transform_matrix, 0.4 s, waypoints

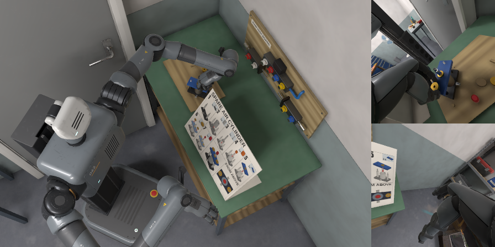R 505 1 296, 0 0 -100, 100 0 0, 96, tips 17 -13 122, 29 106 124, 6 107 125, -18 107 121. L 279 598 109, 1 0 -100, 72 69 1, 20, tips 17 -28 123, 25 -66 124, 6 -64 123, -13 -41 57. Camera 621 -265 1745, -20 35 -91, 91 41 -4
right matrix: 0.000 1.000 0.000 0.505 1.000 0.000 0.000 0.001 0.000 0.000 -1.000 0.296; gripper: 0.096; thumb: 0.017 -0.013 0.122; index: 0.029 0.106 0.124; middle: 0.006 0.107 0.125; ring: -0.018 0.107 0.121
left matrix: -0.692 0.722 0.008 0.279 0.722 0.692 0.000 0.598 -0.006 0.006 -1.000 0.109; gripper: 0.020; thumb: 0.017 -0.028 0.123; index: 0.025 -0.066 0.124; middle: 0.006 -0.064 0.123; ring: -0.013 -0.041 0.057

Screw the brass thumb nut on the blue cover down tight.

right matrix: -0.001 1.000 0.000 0.505 1.000 0.001 0.000 0.001 0.000 0.000 -1.000 0.296
left matrix: -0.999 0.030 0.013 0.279 0.030 1.000 0.007 0.598 -0.012 0.008 -1.000 0.111; gripper: 0.026; thumb: 0.017 -0.024 0.123; index: 0.025 -0.069 0.124; middle: 0.006 -0.068 0.123; ring: -0.013 -0.041 0.059
